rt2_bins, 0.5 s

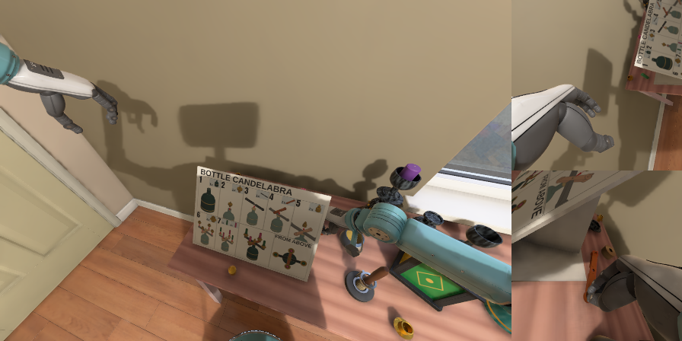R 460 -229 25, 0 0 -100, 86 51 0, 0, tips 15 40 123, 21 51 125, 4 52 125. L 541 376 382, 23 23 -95, -70 71 0, 50, tips 15 -14 125, 21 -79 125, 4 -80 125. Base. Head 0 44. Camera 178 0 577, 72 0 -69, 0 -100 0

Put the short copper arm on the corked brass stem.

0 119 127 128 128 128 100 255 128 130 127 128 126 127 128 126 128 128 128 128 128 128 128 121 128 128 128 128 128 128 128 128 128 128 128 128 128 128
